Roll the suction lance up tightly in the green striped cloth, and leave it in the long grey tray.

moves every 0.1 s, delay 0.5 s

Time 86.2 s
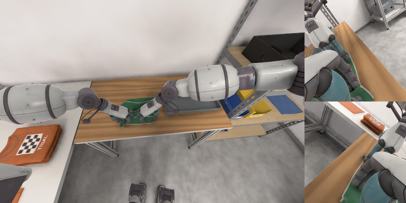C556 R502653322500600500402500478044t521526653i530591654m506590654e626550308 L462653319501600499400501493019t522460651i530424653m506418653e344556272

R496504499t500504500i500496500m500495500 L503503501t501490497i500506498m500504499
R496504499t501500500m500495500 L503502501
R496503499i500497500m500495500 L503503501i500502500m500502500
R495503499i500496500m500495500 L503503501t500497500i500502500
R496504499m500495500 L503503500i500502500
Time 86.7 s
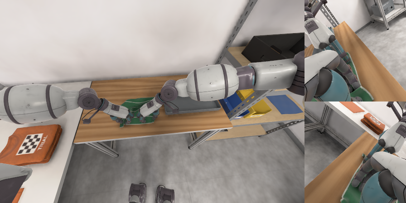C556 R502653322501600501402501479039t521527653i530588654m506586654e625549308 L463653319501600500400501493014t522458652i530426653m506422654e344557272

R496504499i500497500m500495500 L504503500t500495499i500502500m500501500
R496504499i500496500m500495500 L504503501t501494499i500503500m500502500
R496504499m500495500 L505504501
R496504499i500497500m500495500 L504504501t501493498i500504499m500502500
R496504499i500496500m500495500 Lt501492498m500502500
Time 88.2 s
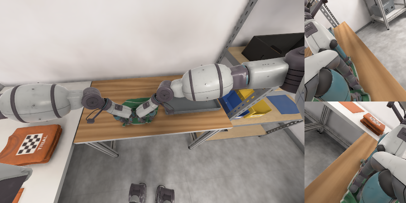C556 R496653321501600501402501479022t521525653i529572654m506563655e621550311 L467654319501600499400501493000t522452651i530434653m506431652e346559275

Ri500496500 Lm500501500
Ri500496500
Rt501510499i500498499m500499499
Rt501516498i500495497m500497498
Rt502522497i500491496m501495498
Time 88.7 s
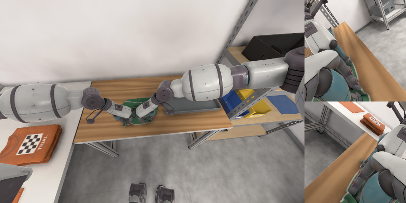C556 R496653321501600501402501479017t521526653i529566654m506561655e621550311 L467653319501600499400501493000t522452651i530434653m506432652e346559275

Rt502518496i500495497m501496498
Rt502514497i500497498 Li500507498
Rt502514496i500496498
Rt502514497
Ri499495498 Lt501489497m500501500
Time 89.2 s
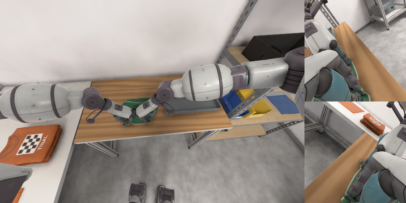C556 R496653321501600501402501479006t521532653i529558653m506559654e621550311 L467653319501600499400501493000t522452651i529433653m506432653e346559275

hold
Rt502514497
hold
Lt501488496i500508497
Rt502514496
R499501500 L500502501
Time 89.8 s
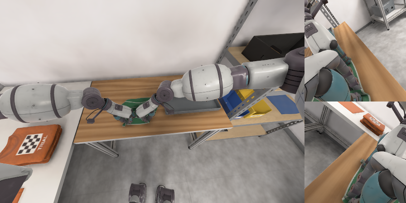C556 R496653321500600501402501479000t521538652i529556653m507556652e621550311 L467653319501600499400501493000t522452652i530434653m506433653e346559275

R499496501 L500497501
R499490502 L500490502
R499483504 L500483504i499508497
R499482504 L500481504m500501499
R499485503 L500485504
R499490502e498490502 L500490503m500501500
R499495502e498493502 L500495502
Re499498501
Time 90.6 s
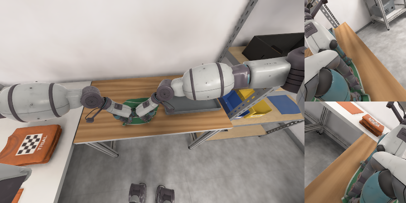C556 R496650321500600500402500478000t521540652i529557653m507556652e622549310 L467651319501600499400501493000t521451652i531433654m506433653e346558274

hold
hold
hold
hold
R500495506500502499500 L500495505
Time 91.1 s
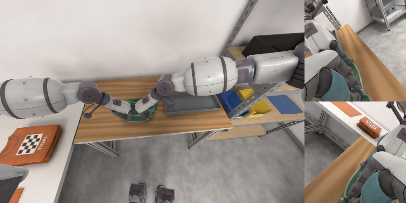C556 R496645323500600500402500478000t521540652i529557653m507556652e622545310 L467645321501600499400501493000t520451652i530433654m506434653e345556274

R500487513500505499500 L500487512
R499477524500508500500 L499477524
R498472533500509500500 L498471532500500501500
R498470542500508500500e497485502 L497468541e506492515
R497470546500505500500e493488505 L497470546e509493519
R496475551e489495507 L496475551e511496521
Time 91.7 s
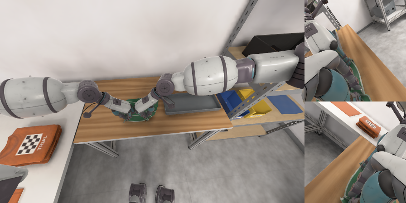C556 R496643324501600500402501480000t521540652i529557653m507556652e622545310 L467643322501600500400501493000t520451652i530433654m506434653e345556274

R495483552500501500500e485503509 L496482553e513500524
R496495555e481511511 L496495555e516504526
R497510554e477518512 L496510554e519509527
R497525549e475525511 L497525549e520514525
R497535543e475529510 L497535543e519517522
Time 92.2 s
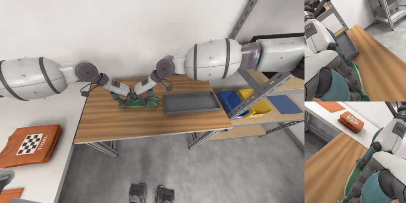C556 R495629343501600500400501492000t521540652i529557653m507556652e621538312 L466629341500600500400500493000t520451652i530433654m506434653e347553280

R498543531e478532507 L498542532e517519517
R499543522e482530504 L498544522e514519512
R499534512e487521502 L499534513e509514507
R500524506 L499525505e505510503
R500512502 L500512502
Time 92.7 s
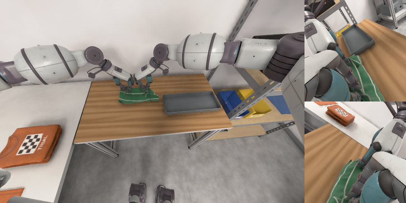C556 R493632369500600499400500492000t521540652i529557653m507556652e611545317 L464632367500600499400500493000t520451652i530433654m506434653e356556293

L500504500
hold
L499501499501500500500
L500501500
hold
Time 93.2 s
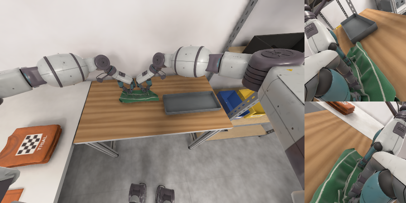C556 R492648378500600499400500492000t521540652i529557653m507556652e602558319 L463648375500600499400500493000t520451652i530433654m506434653e363564299

hold
hold
R500501504 L500501503
R499502508 L499502507
R499503510 L499503510
R499503509t502513496 L499503510
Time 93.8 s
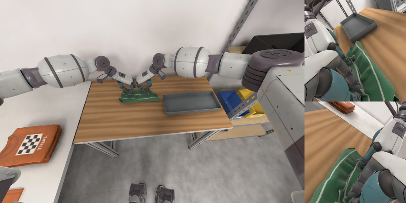C556 R492649378500600500400500492000t521540652i529557653m507556652e602558319 L463649376500600500400500493000t520451652i530433654m506434653e363564299

R500502507t502507498i501502500m499508502 L499502507t502497499i499501499m500495501
R501501504t501495500i501518503m499522503 L498500504t501512501i500487501m500484502
R503499503t501487501i501531502m499527502 L497499502t501522502i500480501m500480502
R504499502t500485501i500529500m500521501 L496499502t500523502i500478501m500489500
R501498501m500517500 L498498502i500487500m500486500
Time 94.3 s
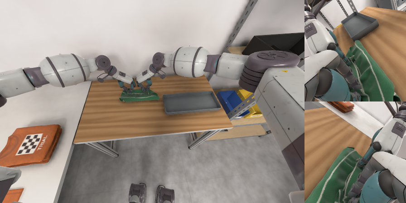C556 R492649381500600500400500493000t521540652i529557653m507556652e601560319 L463649378500600500400500493000t520451652i530433654m506434653e364565300

R499498501m500518500 L499499501t500506500m500483501
R499497501m500520500 L499498501m500481501
R499496500m500520501 L501498501m500482501
R497489499m500518501 L503494501m500485501
R495482498500500499500t500499500i500501500m500516501e499484503 L504491500m500487501
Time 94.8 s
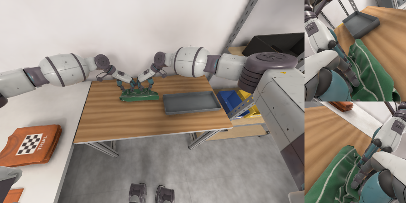C556 R494650383500600500400500493033t521528653i530586655m506578653e601561319 L461650380501600500400501492033t521471653i530412655m506422653e364565301

R492474494500508499500m500515501 L504485499
R489470489500516499500 L503482498m499491500
R488478486501521500500m500513501 L499482493m499492500
R488490484501523500500e505457502 L494481491m499493500
R490499484501522499500m502504501e494450506 L489484490m499496500
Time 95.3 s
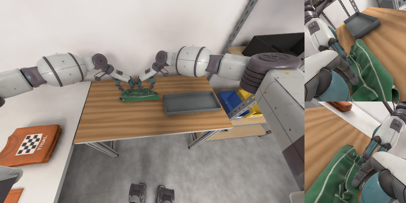C556 R496648384499600500400499494044t521525653i530590654m506590653e602561318 L459648381502600501400502492045t521474653i530410654m506408654e363565299

R492499488501519500500m501498500e486444507 L487489490m499501500
R495500490500516500500m500492500e483451506 L486494489m500505500
R497499491500515500500m499489499e489469503 L487495490m500508500
R497500489500516500500e501494499 L487496489m501507500e490492489
R496501489500518500500m500494500e513522496 L485496487
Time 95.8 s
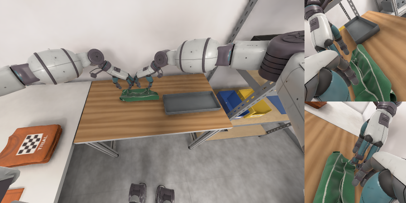C556 R492640379499600500404499527052t521525653i530591654m505604655e607546319 L457640378501600501400501493049t521475653i530410654m506401654e360562297

R495500489500521501500e522543492 L484495486
R495501489501524501500e519548492 L481496484m500501500
R494500487501528500500e509542495 L478494482
R492499485501532500500e498534499 L474493479
R491500483501534500500e489531502 L472493477
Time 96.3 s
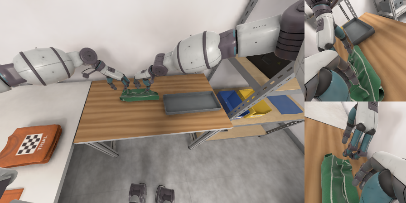C556 R490640374500600501416500554047t521525653i530591654m506593654e603527320 L450636373500600501400500493045t521475653i530410654m506408654e355558291

R491501483501533500500e481527505 L472493477
R492507484501531500500e476525506 L474493478
R494515486501526499500e474525506 L476494480
R496522491501516499500e480522504 L479494484
R498528495500507499500e487520501 L483496486
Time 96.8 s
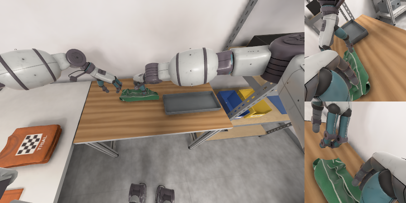C556 R487639367499600501450498587046t521525653i530591654m506591655e609546318 L439633363500600501400500493044t521475653i530410654m506410654e348553280

R500526499 L488497490
R501519500 L492497494
R500511499 L497500496
hold
R500500501
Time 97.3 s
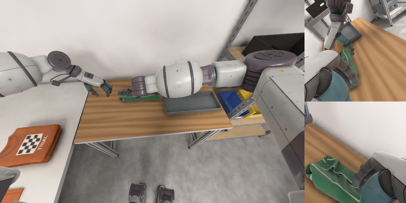C556 R484645361499600503490497599046t521525653i530591654m506591655e600559320 L427630353500600501400500493044t521475653i530410654m506410654e341548267

hold
hold
hold
hold
R500503501
R500506502
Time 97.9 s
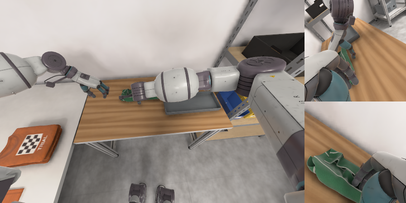C556 R484652361500600503491497600046t521525653i530591654m506591655e598565319 L424629351500600500400500493044t521475653i530410654m506410654e339546263

R500508501
R500508500
R500508500
hold
R500507500t501501501m500501500
Ri501499500m500498500 L499500501
Rt501504500i500496500m500495500
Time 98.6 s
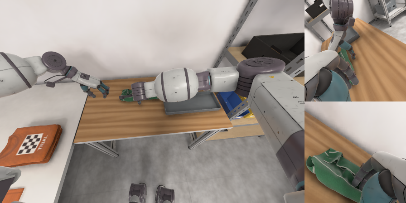C556 R484653362499600503491497600046t521524653i529591654m506591655e598566320 L424629351500600500400500493044t521475653i530410654m506410654e339546263

R500507501t501505500
R500507502i500496500m500495500
R500506502t501505500i500496500m500495500
R500506502t501506500i500496500m500495500
R500506502t501507500i500496500m500495500
R500506503i500496500m500495500
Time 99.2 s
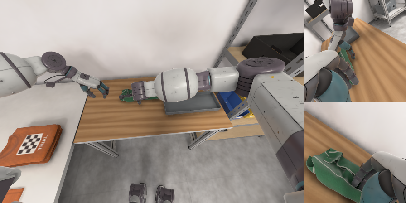C556 R484653362499600502491498600044t521524653i530589654m506589654e598566320 L424629351500600500400500493044t521475653i530410654m506410654e339546263

Rt501509499i500496500m500495500
Rt501509499i500496500m500495500
R501507502t501509499i500496500m500495500
R501506502t501507500i500496500m500495500
R501506502t501507500i500496500m500495500
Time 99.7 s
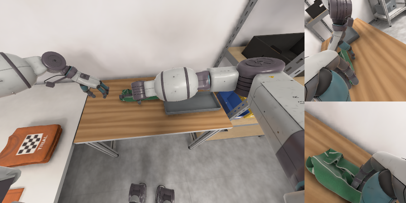C556 R484653363499600502490498600039t520523654i530583654m506582655e597566320 L424629351500600500400500493044t521475653i530410654m506410654e339546263

Rt500508500i500496500m500495500
Rt500509499i500496500m500495500
Rt500510499i500496500m500495500
Rt500510499i500495500m500494500
R501507501t500510499i500495500m500497499
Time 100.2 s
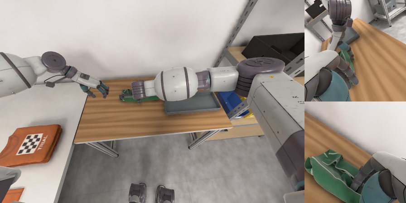C556 R484653364499600502490498600027t521528654i529577654m506576655e597566320 L424629351500600500400500493044t521475653i530410654m506410654e339546263

Rt500505499i500494500m500499499
Ri500493500
Rt501514497i500494497m500496498
Rt502525494i500488494m500493497
R500508500500500499500t503535490i500483492m500490496
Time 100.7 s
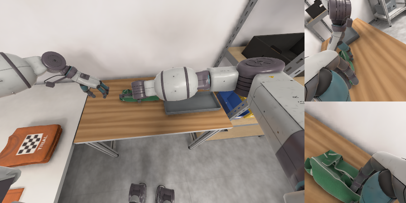C556 R484653364499600502490497600020t521531654i529572655m506570656e597566320 L424629351500600500400500493044t521475653i530410654m506410654e339546263

Rt503535489i499481492m501489496
hold
hold
hold
hold
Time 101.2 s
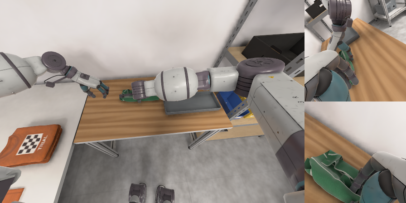C556 R484653364499600503491497600019t521531654i530571655m506570654e597566320 L424629351500600500400500493044t521475653i530410654m506410654e339546263

hold
R501499500
R501492500
R500488500
R500487499
